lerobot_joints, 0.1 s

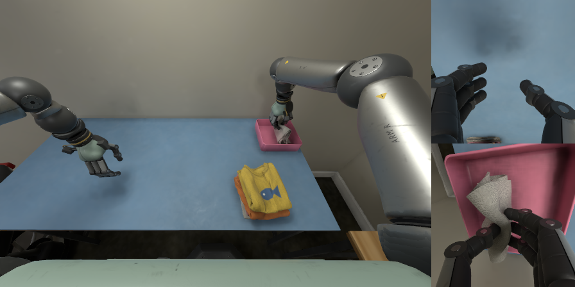R joints 107 14 -140 50 -70 28 34, 702 -333 105, 4 -24 -97, 1 97 -24, 9, tips 0 -12 143, 23 10 145, 0 15 146, -23 9 145. L joints 128 74 -128 115 -80 15 -51, 437 393 124, 1 -14 -99, 100 0 1, 48, tips 0 34 145, 23 -32 147, 0 -32 147, -23 -32 147. Torso joints 658. Base. Head 0 49. Camera 134 2 602, 66 0 -75, 0 -100 0
{"right_j1.pos": 106.7, "right_j2.pos": 14.4, "right_j3.pos": -139.8, "right_j4.pos": 50.1, "right_j5.pos": -70.4, "right_j6.pos": 28.1, "right_j7.pos": 34.3, "right_grip.pos": 7, "right_thumb_x.pos": 0.0, "right_thumb_y.pos": -12.1, "right_thumb_z.pos": 143.1, "right_index_x.pos": 23.0, "right_index_y.pos": 10.3, "right_index_z.pos": 144.6, "right_middle_x.pos": 0.0, "right_middle_y.pos": 15.0, "right_middle_z.pos": 146.3, "right_ring_x.pos": -23.0, "right_ring_y.pos": 9.2, "right_ring_z.pos": 144.8, "left_j1.pos": 128.3, "left_j2.pos": 74.0, "left_j3.pos": -127.8, "left_j4.pos": 114.7, "left_j5.pos": -79.8, "left_j6.pos": 14.5, "left_j7.pos": -51.2, "left_grip.pos": 38, "left_thumb_x.pos": 0.0, "left_thumb_y.pos": 33.9, "left_thumb_z.pos": 145.2, "left_index_x.pos": 23.0, "left_index_y.pos": -31.6, "left_index_z.pos": 146.8, "left_middle_x.pos": 0.0, "left_middle_y.pos": -31.9, "left_middle_z.pos": 146.9, "left_ring_x.pos": -23.0, "left_ring_y.pos": -31.8, "left_ring_z.pos": 146.7, "t1.pos": 657.9, "forward.pos": 0.0, "left.pos": 0.0, "turn_left.pos": 0.0, "pan.pos": 0.1, "tilt.pos": 48.7}

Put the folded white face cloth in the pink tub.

{"right_j1.pos": 106.6, "right_j2.pos": 14.2, "right_j3.pos": -140.1, "right_j4.pos": 49.9, "right_j5.pos": -70.5, "right_j6.pos": 28.0, "right_j7.pos": 34.2, "right_grip.pos": 0, "right_thumb_x.pos": 0.0, "right_thumb_y.pos": -1.5, "right_thumb_z.pos": 138.2, "right_index_x.pos": 23.0, "right_index_y.pos": 7.8, "right_index_z.pos": 143.6, "right_middle_x.pos": 0.0, "right_middle_y.pos": 7.2, "right_middle_z.pos": 143.7, "right_ring_x.pos": -23.0, "right_ring_y.pos": 5.6, "right_ring_z.pos": 143.5, "left_j1.pos": 128.3, "left_j2.pos": 74.0, "left_j3.pos": -127.8, "left_j4.pos": 114.7, "left_j5.pos": -79.8, "left_j6.pos": 14.5, "left_j7.pos": -51.2, "left_grip.pos": 38, "left_thumb_x.pos": 0.0, "left_thumb_y.pos": 33.5, "left_thumb_z.pos": 145.2, "left_index_x.pos": 23.0, "left_index_y.pos": -31.7, "left_index_z.pos": 146.7, "left_middle_x.pos": 0.0, "left_middle_y.pos": -31.8, "left_middle_z.pos": 146.9, "left_ring_x.pos": -23.0, "left_ring_y.pos": -31.9, "left_ring_z.pos": 146.7, "t1.pos": 657.9, "forward.pos": 0.0, "left.pos": 0.0, "turn_left.pos": 0.0, "pan.pos": 0.3, "tilt.pos": 48.7}
